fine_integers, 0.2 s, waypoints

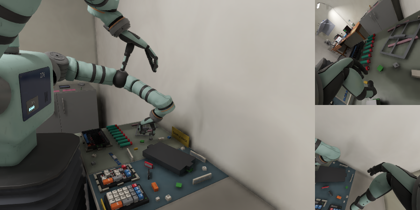R 405 4 1225, 0 0 -100, 100 0 0, 81, tips 13 -10 103, 18 89 104, 3 90 105. L 450 247 864, 3 2 -100, 91 -41 2, 11, tips 14 -23 91, 14 -56 91, 5 -37 63. Base. Camera 391 -612 1297, 12 95 -30, 99 -12 2
40532,436,122476,-22208,-22217,20,8060,1259,-1033,10330,1784,8897,10428,338,8962,10529,45046,24746,86409,26387,17004,608,1117,1437,-2289,9052,1434,-5647,9118,545,-3686,6254,0,0,0

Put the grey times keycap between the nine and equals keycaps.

40529,462,122461,-22205,-22211,24,8060,1258,-1031,10331,1784,8896,10429,337,8961,10529,46493,29178,86026,27808,14659,301,1101,1439,-2269,9060,1474,-5669,9101,544,-3701,6284,-1,2,1
